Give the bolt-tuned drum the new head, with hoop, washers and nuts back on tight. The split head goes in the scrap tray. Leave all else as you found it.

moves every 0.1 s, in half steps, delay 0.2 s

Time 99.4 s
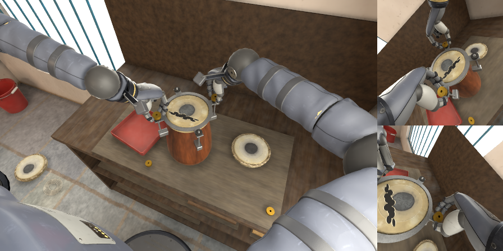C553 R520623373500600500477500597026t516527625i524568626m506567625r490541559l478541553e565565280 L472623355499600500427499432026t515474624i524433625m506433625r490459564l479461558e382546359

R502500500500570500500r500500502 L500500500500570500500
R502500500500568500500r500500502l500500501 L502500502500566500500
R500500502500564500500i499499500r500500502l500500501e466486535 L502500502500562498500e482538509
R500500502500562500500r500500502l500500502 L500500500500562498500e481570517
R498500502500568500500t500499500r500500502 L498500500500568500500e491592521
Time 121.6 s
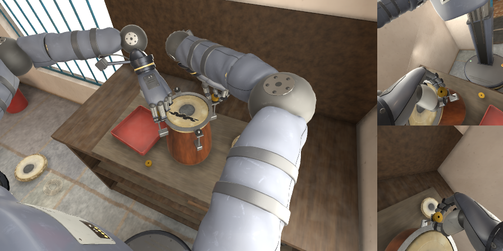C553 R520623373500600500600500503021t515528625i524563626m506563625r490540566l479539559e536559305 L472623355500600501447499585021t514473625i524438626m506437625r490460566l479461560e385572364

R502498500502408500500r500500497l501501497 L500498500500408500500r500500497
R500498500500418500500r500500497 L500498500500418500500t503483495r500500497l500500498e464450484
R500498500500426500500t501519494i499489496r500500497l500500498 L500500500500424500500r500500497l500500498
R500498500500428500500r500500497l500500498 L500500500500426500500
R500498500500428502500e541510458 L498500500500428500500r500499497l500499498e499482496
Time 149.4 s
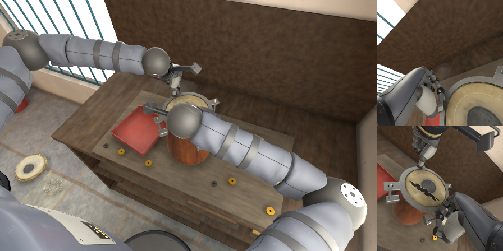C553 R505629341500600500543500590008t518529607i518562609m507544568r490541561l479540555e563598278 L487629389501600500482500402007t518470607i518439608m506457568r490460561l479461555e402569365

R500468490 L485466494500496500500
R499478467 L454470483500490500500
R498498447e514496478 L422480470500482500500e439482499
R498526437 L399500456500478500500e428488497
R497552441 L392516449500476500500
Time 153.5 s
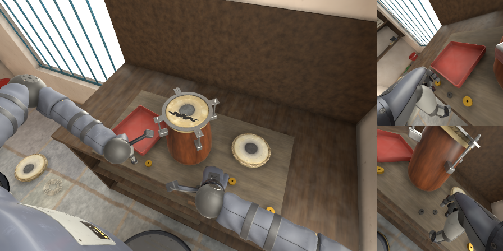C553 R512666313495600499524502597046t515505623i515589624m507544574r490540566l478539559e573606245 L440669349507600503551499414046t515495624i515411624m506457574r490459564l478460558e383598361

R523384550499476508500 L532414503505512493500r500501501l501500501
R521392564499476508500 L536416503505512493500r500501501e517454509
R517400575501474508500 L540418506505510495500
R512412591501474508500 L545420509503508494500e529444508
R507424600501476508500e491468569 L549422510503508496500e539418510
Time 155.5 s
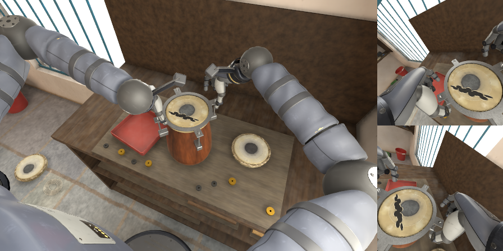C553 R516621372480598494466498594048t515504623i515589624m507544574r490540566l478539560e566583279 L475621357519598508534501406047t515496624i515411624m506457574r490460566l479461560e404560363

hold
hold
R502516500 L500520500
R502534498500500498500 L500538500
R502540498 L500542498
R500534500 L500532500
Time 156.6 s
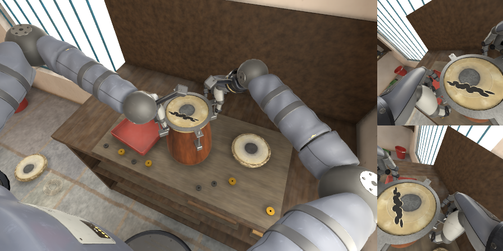C553 R516630372480598494466499594048t515504623i515589624m507544574r490540566l478539560e565587279 L476630357519598508534501406047t515496624i515411624m506457574r490460566l479461560e406565364

R492500499 L508500503t497500500
R492500499t498500500 L508498503
R492500497t500501500 L508498503
R492498497 Lt501499500i501501500
R494494497 L502494500
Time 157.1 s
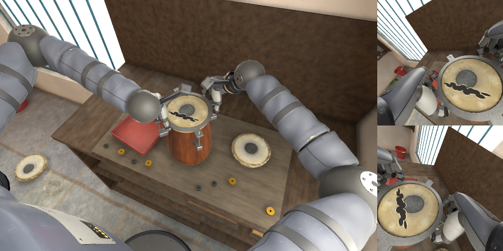C553 R514630371481598494466499594048t514504623i514590624m507544574r490540566l478539560e565587279 L478630358519598508534501406048t512496623i514410624m506457574r490460566l479461560e407566364

R494486499t503500500i502499501 L502486500i502502500
R494480499i502498501 L502478500t503499500
R494476499i503498501 L502474498t504499500i503502501e503480496
R494474497t504501500 L502474498
R494474497i503497500 L502476500t505499500
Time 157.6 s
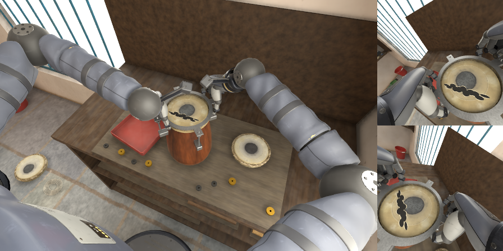C553 R514628371481598494466499594048t513504623i514591624m507544574r490540566l478539560e565586279 L478629358519598508535501406048t511496623i514410624m506457574r490460566l479461560e407565364

R494478497 L504478501t504499499i503503500
R494486499t504501500 L504484501t503499499
Lt502499500i502504500
R492496499t503501500
Rt502501500 Lt503499500
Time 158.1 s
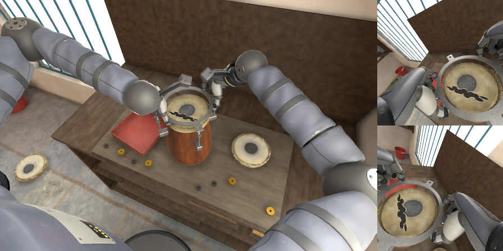C553 R514623371481598494466499594048t514504623i515590624m507544574r490540566l478539560e566584279 L478623358519598508535501406047t513495622i515410624m506457574r490460566l479461560e407561363

R495494495t501501500i502497501 L506494499t503499500
R510486477500504500500t500502500 L518486491502506498500
R529478458500512500500e529480456 L534476477502514498500t501499501i502504501
R546472438500518502500t500501500 L550470463500520500500t500499501
R556470424500520502500i502496500 L560468454500524500500
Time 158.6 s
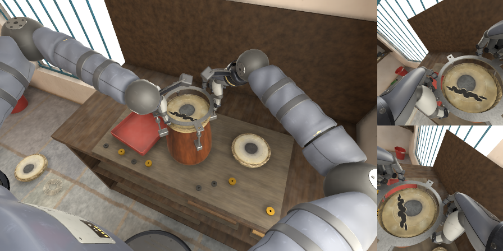C553 R515622370481598494468499595048t513504623i515590624m507544574r490540566l478539560e567583278 L479622358519598508533501406047t512495623i515410624m506457574r490460566l479461560e408561363

R561476418500520500500i502496500 L564474453500526498500t500497500e547482485
R561484420500522500500i502496500 L566484453500526498500e553486482
R561492420500522500500 L566492451500524498500e556490480
R561500420500522500500 L566500451500524498500
R559510418498522502500 L568508450500526498500t502497500
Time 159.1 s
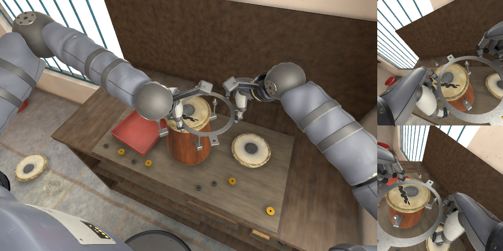C553 R531616352480598499487499599047t511504623i515589624m507544574r490540566l478539560e577579256 L493616347520598505515502401047t510496623i515411624m506457574r490460566l479461560e419557360

R559518420498522502500 L568518452500528498500
R556530422500522500500 L568530454500526498500
R552538425500522500500 L565540457500526498500i503504500
R547550428500522500500 L561550461500526498500e543558484
R543560434500522500500t502501501 L558558464500528498500e532592491
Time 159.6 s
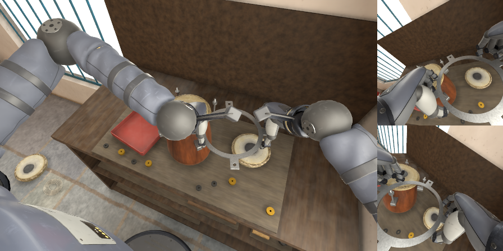C553 R548620332480598503509499600047t511504623i515589624m507544574r490540566l478539560e580579229 L510620334521598500493502400046t510495623i515411624m506457574r490460566l479461560e433560355

R536570439500524500500 L553570470500528498500
R531578444500524500500i502498501 L548576475500528498500e515618484
R524584449500524500500t502503500 L544584478500528498500e501636482
R517588456500524500500 L539590484498526498500e491630476
R510592463500524500500 L534592491500528498500i501503501e486614472
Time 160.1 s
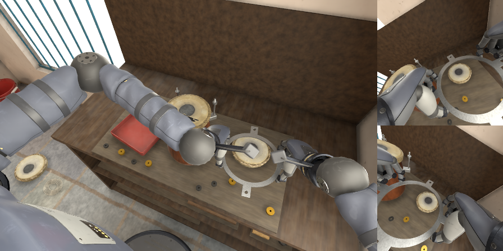C553 R561637315482598508531498595048t511503624i515589624m507544574r490540566l478539560e576578209 L525637326520598496470502405046t510495623i516411624m506457574r490460566l479461560e442581351

R505596466500524500500 L529596492500528498500e479610466
R500598472500524500500 L527598496500528498500e475600464
R498598475500524500500 L524598500500528498500t502499501e477576468
R493600479500526500500 L520600503500528498500i502503500e479566468
R490598484502524500500i503498500 L517598505500528498500e484552471
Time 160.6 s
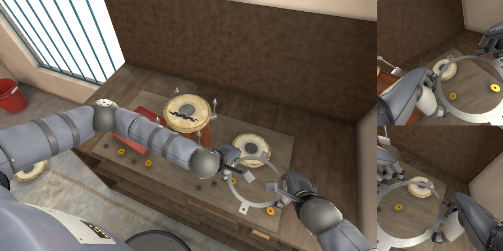C553 R565661304484598511552499585047t511504623i515589624m507544574r490540566l478539560e575580206 L533662324519598490449501414046t510495623i515411624m506457574r490460566l479461560e438612343

R489588490502518500500 L514588504500522498500e491536476
R491574495500512500500t502503500 L510572502501514496500e494532475
R492554499500506500500 L505552497500508498500i501502500e494532473
R494534501i501498500 L503532494t501497500i501501500e495526477
R495514503 L503512494
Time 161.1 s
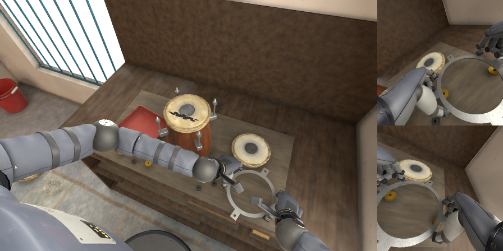C553 R564685300486598514568499574047t512505623i516589624m507544574r490540566l478539560e576590214 L536686326517598487433502426047t510496624i515412624m506457574r490460566l479461560e435624336

R495504503
Lt502497500
Ri501498500 L503502496
Rt501498502i501502501 L503502496500502498500t503500502i502497502
R498498502t502493502i501507502 L500502498t504506502i502492502
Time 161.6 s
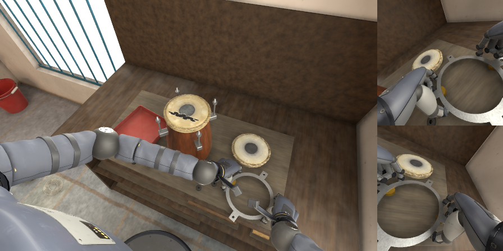C553 R564690300487598514568499573047t512505623i516589624m507544574r490540566l478539560e576593216 L536690326516598487432502426047t510495623i515411624m506457574r490460566l479461560e434627333

R502498498i501508502 L498502502t505506502i502492502
R507500495t503496501 L493504505t506507500i501494500
R509500491t502498500i500502500 L489504506t506506500i499499500
R507498491t501499499i499499499 L489504506t504505499i498502499
R507496493 L489500506t502505499
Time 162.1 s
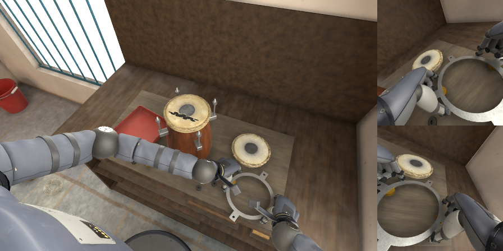C553 R565690300486598514568499573058t514498625i516598626m507544574r490540566l478539560e576593215 L536690326517598487432502427055t514499626i517401626m506457574r490460566l479461560e433627334

R505482495 L493484505t499504499i499498499
R502468498 L497468504t498501499i500497498
R500462500 L500462500t497499500i500496498
R500466500 L500466500i500496498
R500480500 L500480500i500496498
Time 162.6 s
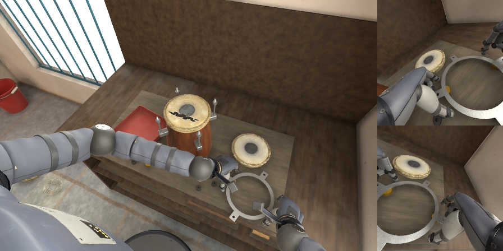C553 R566687298486598514568499573058t515497624i515597625m507544574r490540566l478539560e576590213 L534687328517598487432502427058t517505625i515407627m506457574r490460566l479461560e431627336

L500492500i500496498
R500500500 Li500496498
Li500496498
Li500496498
Li500496498
R500498500 Li500496498
Li500496498
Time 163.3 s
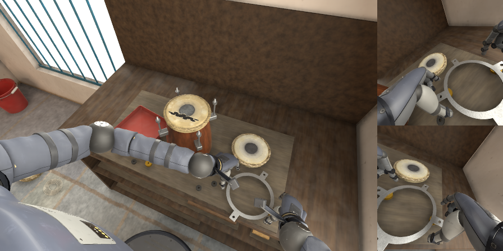C553 R566682298486598514568499573058t515497624i515597625m507544574r490540566l478539560e576588211 L534682328517598487432502427056t515503625i515407627m506457574r490460566l479461560e431625337

L500498498i500496498
Li500496498
Li500496498
Li500496498
Rt503502501i500502500m500500501 Li500496498
Rt527516501i502514496m499501515r500500502l501500501 Li500495498
Rt552544490i505527489m497524543r499507531l500499511 Li500495498
Rt554570471i508535480m497575546r494546554l493519539
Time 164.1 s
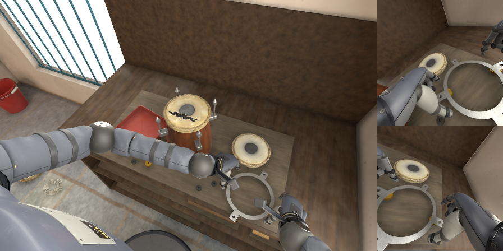C553 R566682298486598514568499573058t516497624i515598625m507544574r490540566l478539560e576587211 L534682327517598487432502427056t515503625i515408627m506457574r490460566l479461560e431625337

Rt525582455i509530479m499605511r493591537l483557540 Li500496498
Rt492566459m501585484r494593503l479579514 Li500496498
Rr496560478l486562490 Li500496498
Rt484515492m500506495r500513492l494526487 Li500496498
Rt494498503i494482515m499478515r500495503l498506496 Li500496498
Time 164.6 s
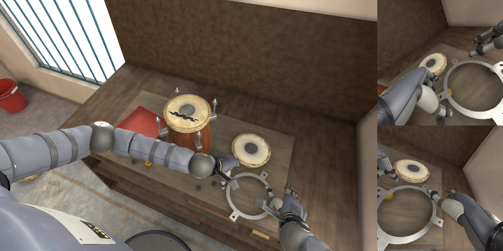C553 R566682298486598514568499573039t573587584i525639602m504642612r483621616l463590604e576587211 L534682327517598487432502427056t515503625i515408627m506457574r490460566l479461560e431625337

Rt494482511i491450528m499431519r502457518l500489507 Li500496498
Rt486467512i491420524m501402486r505417498l511447511 Li500496498
Rt474457504i497429510m503420457r506415462l519424483 Li500496498
Rt472461494i500458499m502462456r505447448l516439463 Li500495498
Rt479473495i501487498r502485463l511475460 Li500495498
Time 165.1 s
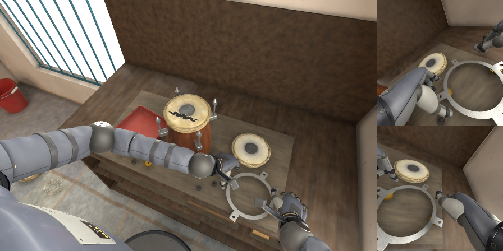C553 R566682298486598514568499573000t551585587i517595627m504582622r485593620l461599601e576587211 L534682327517598487432502427056t515503625i515408627m506457574r490460566l479461560e431625337

Rt489488496i500496499m500498493
Rt496497498i500496499m500500495r500500496l501500493 Li500496498
R498492502502500498500t498498499i500496499r500500498 L500492500t500497501i500495499
R494472511505498497500t498498499i500497499 L500468500500506500500t500501500i500491498e500480516
R488448523507494495500 L500438502502512500500t500496500i500497499e499466530
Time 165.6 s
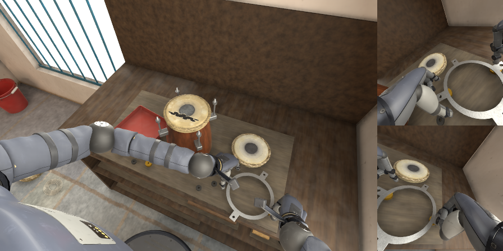C553 R566682298486598514568499573000t523546582i517551626m506543576r490540567l477538561e576587211 L534682327517598487432502427056t515503625i515407627m506457574r490460566l479461560e431625337

R478422539509492491500t499500498 L497408504504518501500t500482501i500514502m500500497r500500498l500500498e498452540
R468406548510490489500 L495388507504522503500t501467499i501532502r500500497e497442544
R458400552512490488500 L492376511504524503500t500507499i500496499m500500501r500500501l500501500e495432546
R449406553512488488500 L490376515504524503500i500485497l500500501e493428543
R441410556512488488500 L487378520504524503500m500500502r500500502e490428541
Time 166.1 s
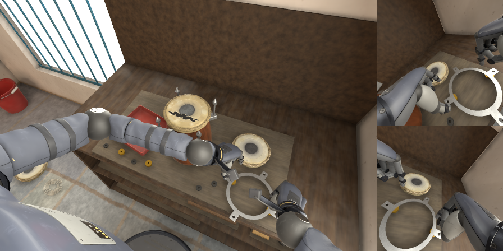C553 R562666306491598520564490576000t521544580i517548625m506544574r490540566l478538560e576584210 L534664328515598487423503436034t515486626i515417628m506457572r490460564l479461558e430616345

R435414557512490488500 L482380528504524503500e484428538
R429418556512490486500e513514561 L474386540502524502500
R425422555512488486500e509518576 L463394555502524502500
R419426556512488486500e506520592 L453412570502524502500
R413432555512490486500e502522608 L443432582502524502500
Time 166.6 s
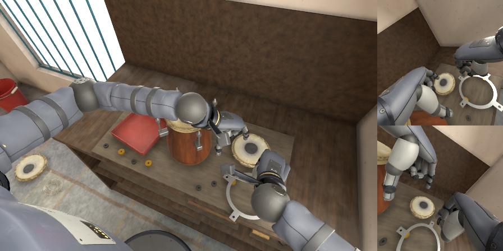C553 R547642320500595531554474580000t521544580i517548625m506544574r490540566l478538560e578586220 L529632335510599488411504454060t515504624i515402625m506457574r490460566l479461559e426597356

R409436553512490486500 L437456596502524502500
R405442550510490485500 L432478601502526502500
R400448547510490485500e469518637 L430498603501526504500
R397460539510490485500e459514633 L432512603501524504500
R399480525510490485500e447520619 L434520599502524502500
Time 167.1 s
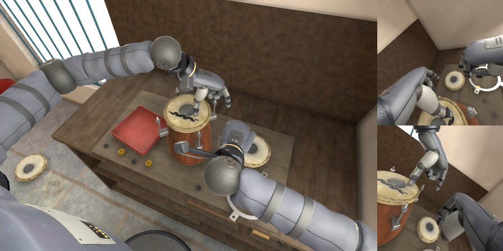C553 R524624335509591541541459581000t521544580i517548625m506544574r490540566l478538560e577592249 L514616357506599488403502475060t515504624i515402625m506457574r490460566l479461559e409588363

R407500510508490487500e442526598 L440524588502522502500
R430516497506492489500 L454522566502516502500
R457518491505496493500 L469516542502510500500
R481512491 L487506520502506500500
hold
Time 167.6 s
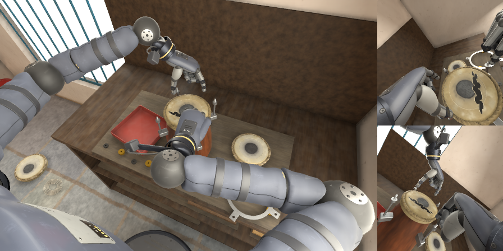C553 R499620340516585549528448581000t521544580i517548625m506544574r490540566l478538560e564598277 L497621381501599488400500494060t515504624i515402625m506457574r490460566l479461559e399590363

hold
hold
R500516502 L500516498
R502530502498498500500 L500530498
R502536500 L500536498
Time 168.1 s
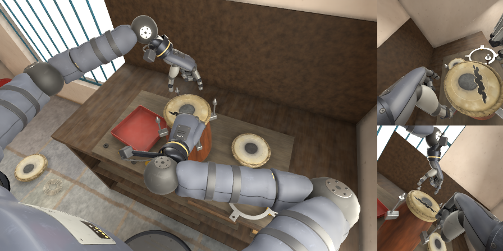C553 R497622339517585551527447580000t521544580i517548625m506544574r490540566l478538560e561600279 L495622384500599489400500497060t515504624i515402625m506457574r490460566l479461559e399590363

R502532500e502510490 L500532500
R500530500e501508494 L500528500
R500524500 L498524500
R500516500 L500514500
L500506500
